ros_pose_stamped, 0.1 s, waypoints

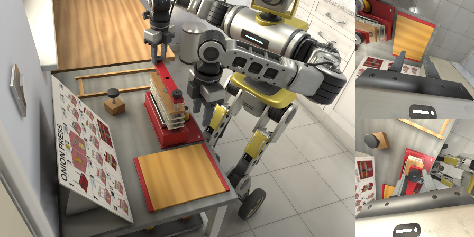R 364 -224 230, 0 0 -100, -99 -13 0, 39. L 509 125 272, -1 0 -100, 34 94 0, 48. Base. Camera 990 494 801, -54 -51 -67, -73 68 6
right_pose: {position: {x: 0.3642, y: -0.2237, z: 0.2302}, orientation: {x: -0.750, y: 0.661, z: -0.001, w: 0.001}}
right_gripper: {position: 0.0388}
left_pose: {position: {x: 0.5091, y: 0.1252, z: 0.2717}, orientation: {x: -0.173, y: -0.985, z: -0.001, w: 0.003}}
left_gripper: {position: 0.0479}
base: {forward: 0.0000, left: 0.0000, turn_left: 0.000}

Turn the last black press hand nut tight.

right_pose: {position: {x: 0.3635, y: -0.2239, z: 0.2304}, orientation: {x: -0.754, y: 0.657, z: -0.001, w: 0.000}}
right_gripper: {position: 0.0483}
left_pose: {position: {x: 0.5089, y: 0.1250, z: 0.2719}, orientation: {x: -0.173, y: -0.985, z: -0.001, w: 0.003}}
